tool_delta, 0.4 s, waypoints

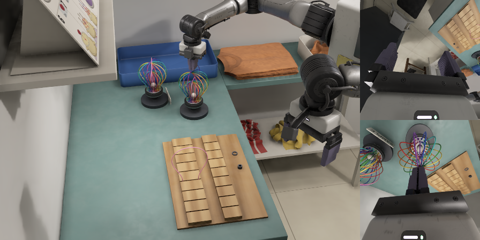R 21 926 1592, 1 100 0, 90 0 -43, 1. L 259 648 756, 0 100 0, -60 0 80, 94. Base. Camera 1976, -2 60 80, 100 3 0

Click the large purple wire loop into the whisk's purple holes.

R500503519500500500499 L500500500
